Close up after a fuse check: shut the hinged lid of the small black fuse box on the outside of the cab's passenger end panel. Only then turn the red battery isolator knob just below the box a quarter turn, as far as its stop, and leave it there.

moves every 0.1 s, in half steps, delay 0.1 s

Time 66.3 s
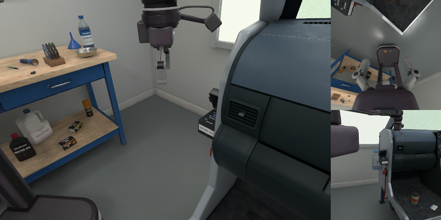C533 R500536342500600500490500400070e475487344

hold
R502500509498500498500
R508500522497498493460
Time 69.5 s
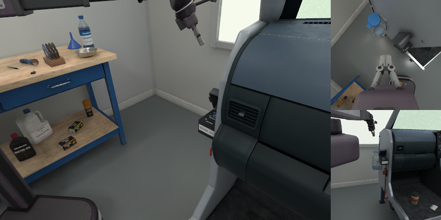C533 R530538418548587502502501400000e484494408

R500554500e504544501
R500554500e502542500
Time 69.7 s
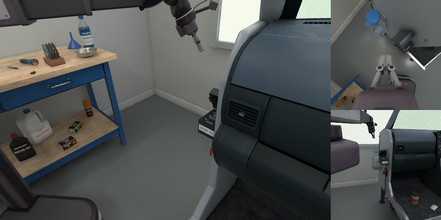C533 R530544418547588502502501400000e484500408

R500552500e502542500
R500552500e500542500
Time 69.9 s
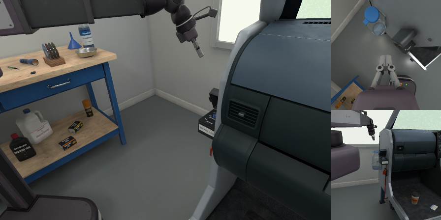C533 R530549418547588502502501400000e484505408

R500554500e502542500
R500554500e502544500
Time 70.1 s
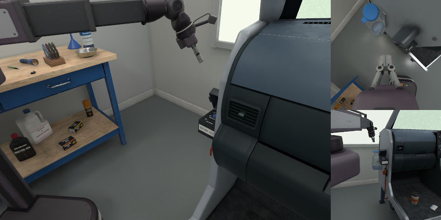C533 R530554418547588502502501400000e484509408

R500554500e502542500
R500554500e502544500
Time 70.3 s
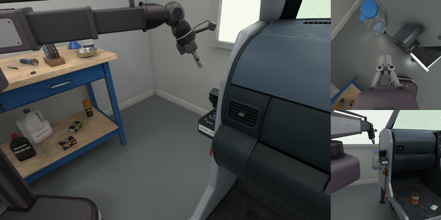C533 R530559418547588502502501400000e484514408

R500552500e500542500
R500554500e502544500
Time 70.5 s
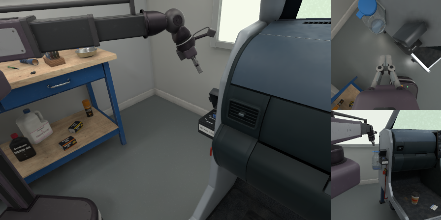C533 R530564418547588502502501400000e484519408

R500552500e502542500
R502552500e502542500
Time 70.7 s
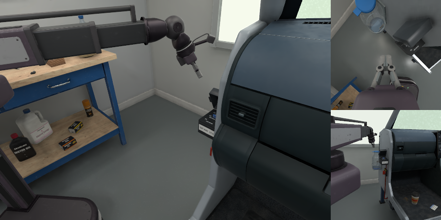C533 R530569418547588502502501400000e484525408

R500552500e502544500
R500552500e500542500
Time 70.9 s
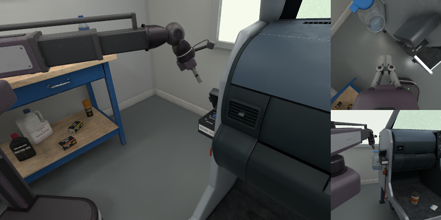C533 R530574418547588502502501400000e484530408

R500552500e502542500
R500552500e502542500
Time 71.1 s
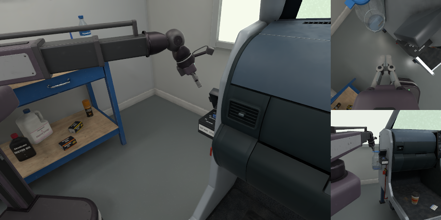C533 R530579418548588502502501400000e484535408

R500548498e498542500
R500540498e494544499
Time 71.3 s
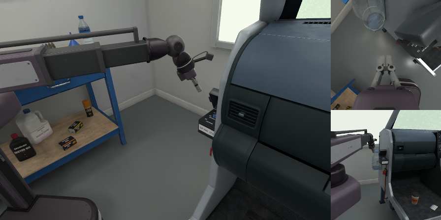C533 R530584418548588502502501400000e484539408

R500528500e496530499
R500512500e498514502
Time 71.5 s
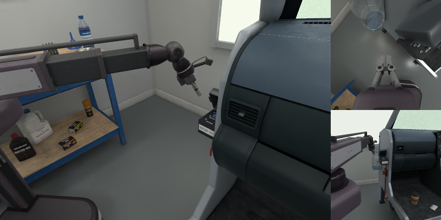C533 R530588418549587502502501400000e484544408

R500502500
hold
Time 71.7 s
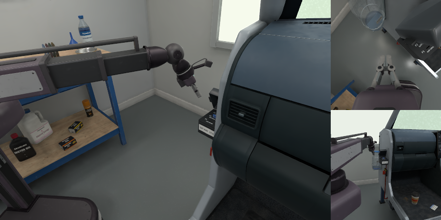C533 R530589418549587502502501400000e484546408

hold
hold
R510498502494500497500
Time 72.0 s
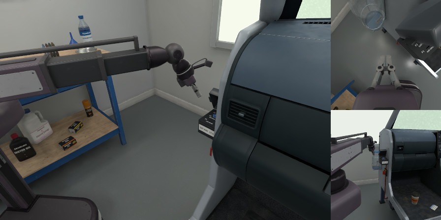C533 R530589418549587502502501400000e484546408

R520496502489500494500
R536492505479502490500
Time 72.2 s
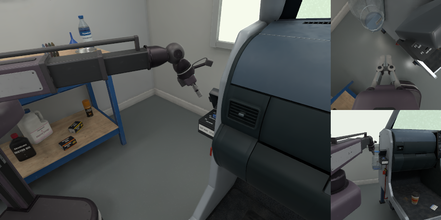C533 R532588418550587500502499400000e484546409

R550486505472502487500
R555484500474500487500
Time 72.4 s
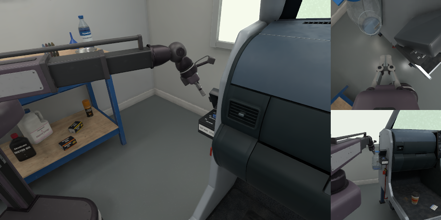C533 R536587419554584492501490401000e486546412

R553484488480500488500
R550484473488500490500
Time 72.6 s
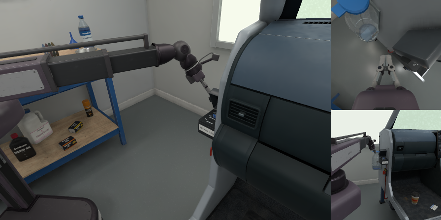C533 R542585418557580484501480402000e491546416

R541488465494500491500
R522488459496500491500
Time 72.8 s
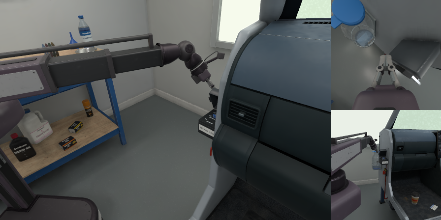C533 R548584415560577481500477403000e495546416

R502488458494496491500
R485490459489490494500
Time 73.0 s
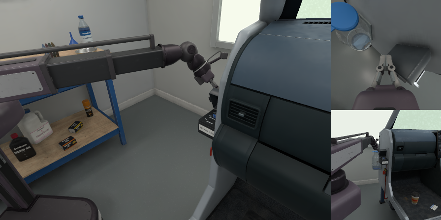C533 R549583410563575480499475403000e496546413

R476494463484484499500
R473498469480478506500
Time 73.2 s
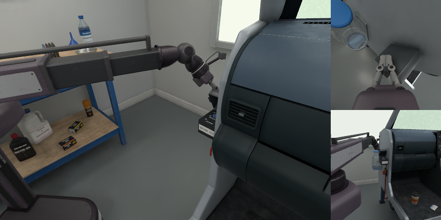C533 R547582406565573480504470405000e493546409

R473502470478474510500
R475506473477472512500
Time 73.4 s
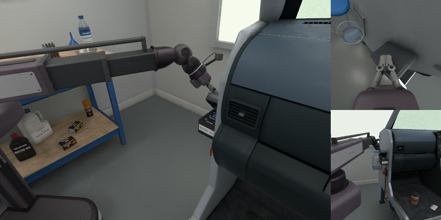C533 R544582402565574480514463408000e490546405

R477508473479472512500
R476510475481474515500
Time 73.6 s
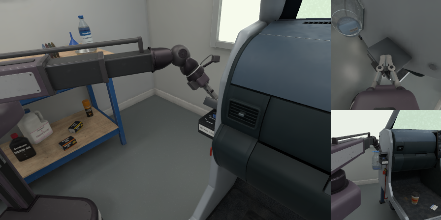C533 R542582399563575481525456414000e488546402

R478512476481474517500
R480514476483474517500
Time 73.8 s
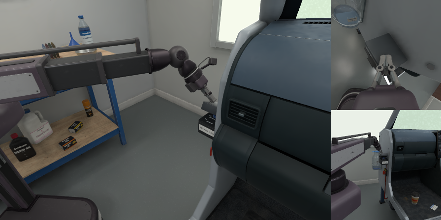C533 R539584397561577481536452420000e486546399

R482514476484476517500
R485516483492482519500
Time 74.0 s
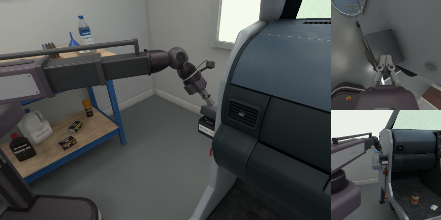C533 R537585394557580482547450427000e485546397

R490516488498490520500
R496518491502496521500
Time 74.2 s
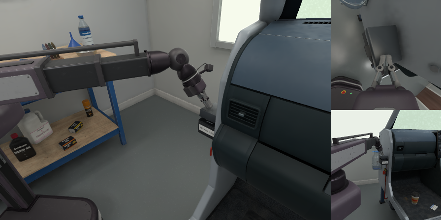C533 R535587392553583484555452431000e486546394

R497518495506498522500
R498514498507500518500
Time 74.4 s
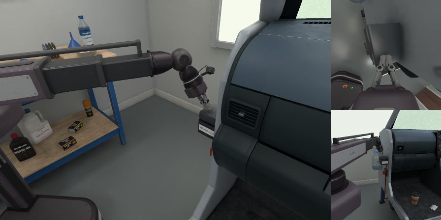C533 R535589392546587485559457432000e488546393

R498510498504500511500
R498504500501500506500
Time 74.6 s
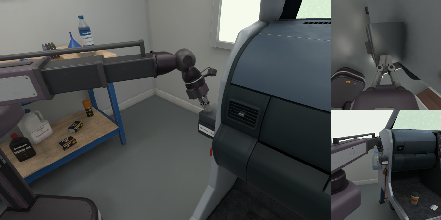C533 R535590391541590487562462431000e491546392

hold
R498502500
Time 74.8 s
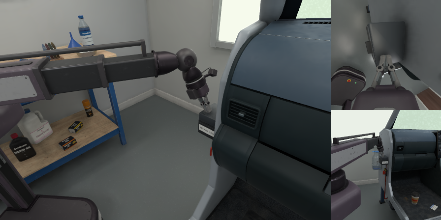C533 R535590391540591488562463431000e492546391

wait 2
R498502502496498501500
R498500502489494502500
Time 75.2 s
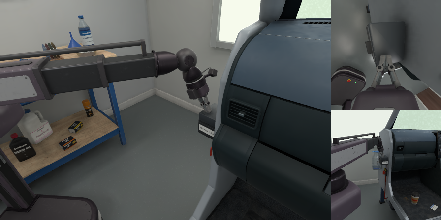C533 R535590391540591488562463431000e492546392

R495496503481490503500
R495494503473488501500
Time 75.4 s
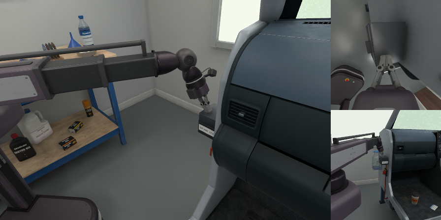C533 R535590391540590485564461434000e492546393

R497490506469484502500
R499486506469484502500
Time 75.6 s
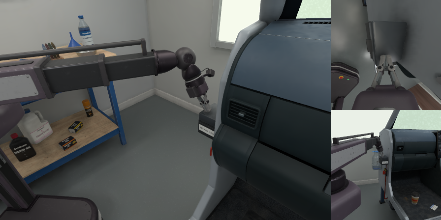C533 R534590392540589478567455441000e491546396

R499484508469484502500
R499482508467484502500
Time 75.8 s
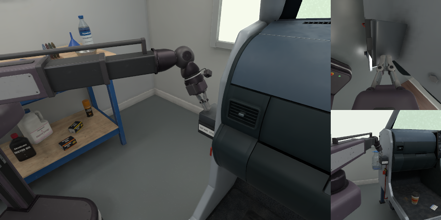C533 R534588392541586470571449451000e491546400

R499480508467484502500
R497478507467484502500
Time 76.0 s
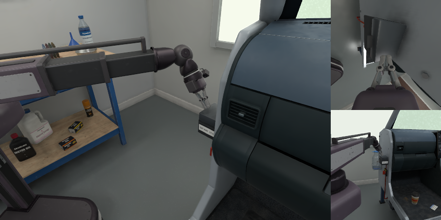C533 R534586393542582462575445463000e490546404

R497476506467484502500
R497474507467486502536
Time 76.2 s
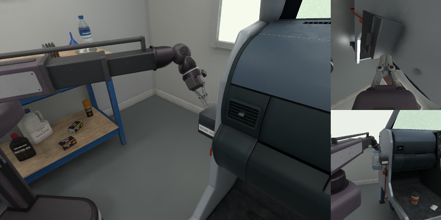C533 R533584394544578455577442475000e489546408

R496472509467486502500
R498470510467486502500
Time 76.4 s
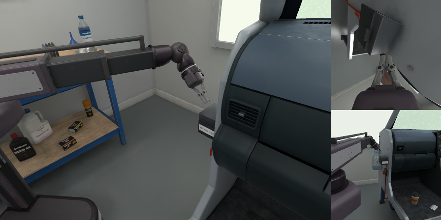C533 R533581395546572448579440486000e488546411

R499468508467486502500
R497468507467486502500
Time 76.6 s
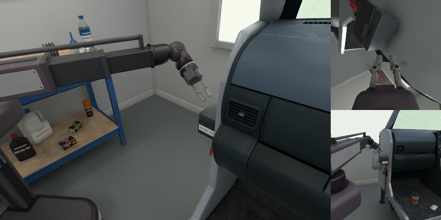C533 R533578396549565442580440499022e486546415

R494466509467486504500
R496464511465486504500
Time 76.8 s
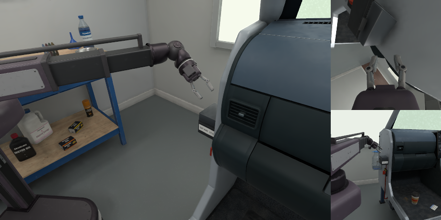C533 R532575397551558437580441510036e485546418

R496464509467488504500
R496464509467488504500
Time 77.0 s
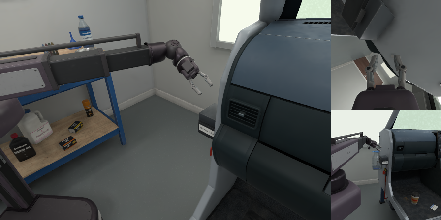C533 R532571398554550433580444523036e483546421

R496462511467488504500
R496462511467490504500
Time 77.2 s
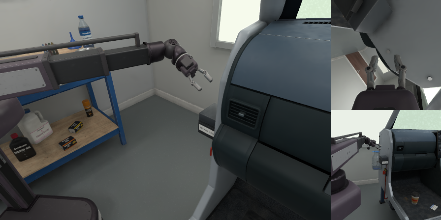C533 R531567399556543429580449533036e482546423

R494462509466490506500
R494462511466488506500
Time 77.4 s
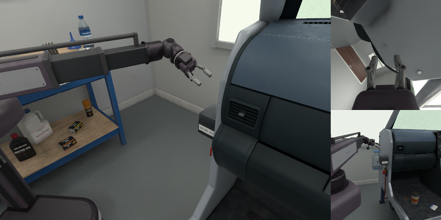C533 R531563400559534427579455542036e480546425

R493462513466488506500
R495464513466490506500
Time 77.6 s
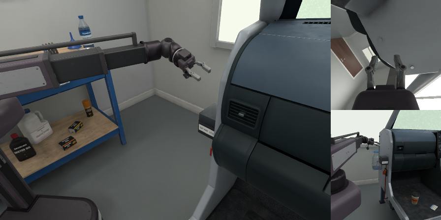C533 R530559401561526425578464551036e479546427

R496464511466490508500
R493466513466490508500
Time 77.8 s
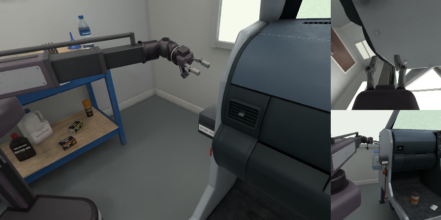C533 R530555403564518425576473558036e477546428

R493468513468490508500
R493472513470492509500
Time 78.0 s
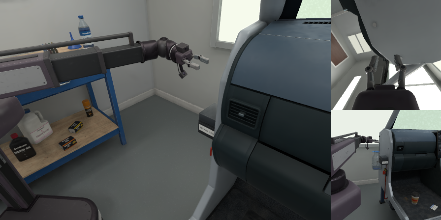C533 R529551404566510426575483564036e475546429

R496478509477494506500
R497486507485496503500
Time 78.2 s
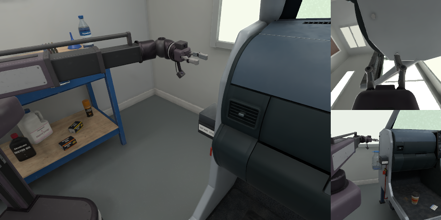C533 R528548406568504427573494568036e474546430

R497492504491498502500
hold
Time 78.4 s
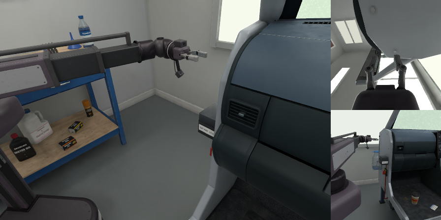C533 R528546407569501428572499569036e473546430

hold
hold
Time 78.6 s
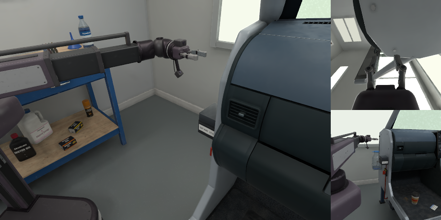C533 R528546407570500428572501570036e472546430

R502502498
R502506498e500506498
R500514500e500514500
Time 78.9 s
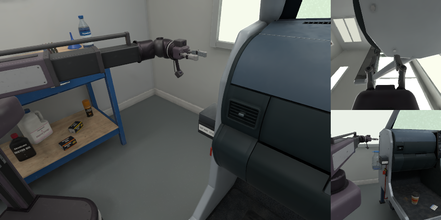C533 R528546407570500428572500570036e473546430

R500520500e498520500
R500526500e498526500
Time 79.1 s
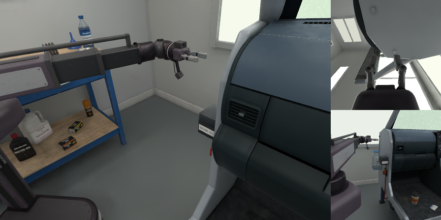C533 R528548407570500428572500570036e473548430

R500532500e498532500
R500538500e498538500
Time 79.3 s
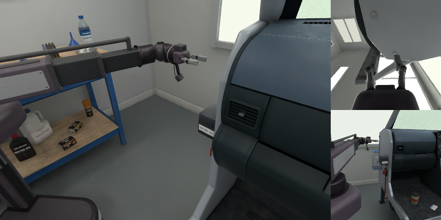C533 R528551407570500428572500570036e473550430

R500544500e498540500
R500550500e498544500
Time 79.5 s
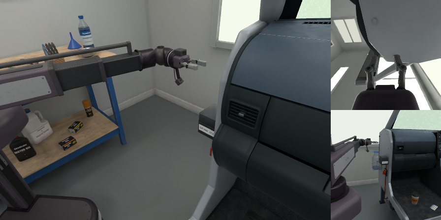C533 R528556407570500428572500570036e473554430

R500556500e498544500
R500556500e498544500
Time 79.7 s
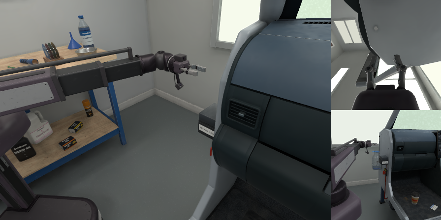C533 R528561407570501428572500570036e473559430

R500552500e500542500
R500548500e500544500
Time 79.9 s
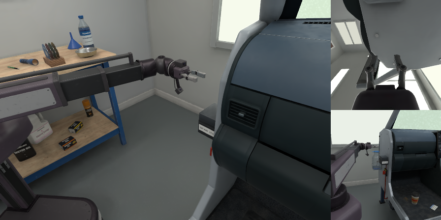C533 R528567407570502428572500570036e473564430

R500548500e500542500
R500548500e500542500
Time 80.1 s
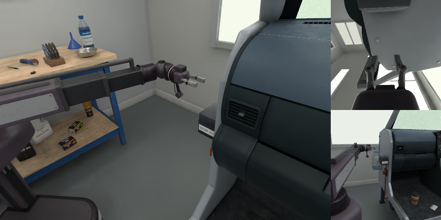C533 R528572407570502428572500570036e473569430

R500548500e500542500
R500552500e500544500
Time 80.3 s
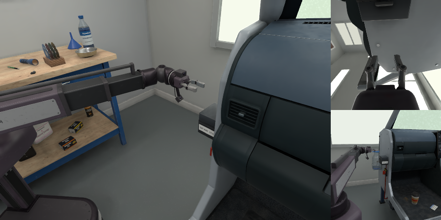C533 R528576407570502428572500570036e473574430

R500552500e500542500
R500546500e500542500
